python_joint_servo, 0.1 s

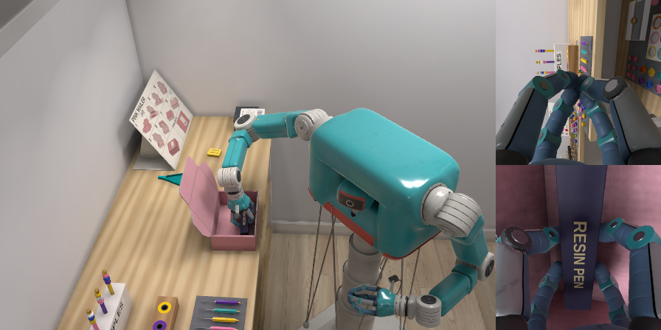R joints 14 65 -28 123 75 -93 126, 291 -343 889, -16 12 -98, 15 -98 -15, 39, tips 0 -25 123, 28 0 123, 0 28 123, -26 0 123. L joints -32 8 5 136 84 -69 -20, 263 175 963, 52 -83 -19, -71 -29 -64, 0, tips 0 6 123, 9 0 124, 0 -6 123, -9 0 123. Torso joints 515. Base. Camera 958 719 2196, -42 -64 -64, -81 58 -5
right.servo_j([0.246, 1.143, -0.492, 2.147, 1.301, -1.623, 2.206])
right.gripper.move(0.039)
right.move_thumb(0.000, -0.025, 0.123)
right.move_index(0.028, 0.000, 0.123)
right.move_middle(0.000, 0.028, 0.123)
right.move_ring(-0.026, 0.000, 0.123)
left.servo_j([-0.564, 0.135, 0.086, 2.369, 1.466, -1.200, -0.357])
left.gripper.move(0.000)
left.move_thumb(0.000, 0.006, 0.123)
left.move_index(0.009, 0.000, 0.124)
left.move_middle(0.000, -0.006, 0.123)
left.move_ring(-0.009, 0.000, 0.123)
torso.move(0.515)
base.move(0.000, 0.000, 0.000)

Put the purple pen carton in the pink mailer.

right.servo_j([0.243, 1.137, -0.499, 2.138, 1.290, -1.617, 2.199])
right.gripper.move(0.025)
right.move_thumb(0.000, -0.014, 0.120)
right.move_index(0.014, 0.000, 0.118)
right.move_middle(0.003, 0.015, 0.118)
right.move_ring(-0.014, 0.000, 0.118)
left.move_thumb(0.000, 0.002, 0.121)
left.move_index(0.002, 0.000, 0.121)
left.move_middle(0.000, 0.000, 0.120)
left.move_ring(-0.004, 0.000, 0.120)
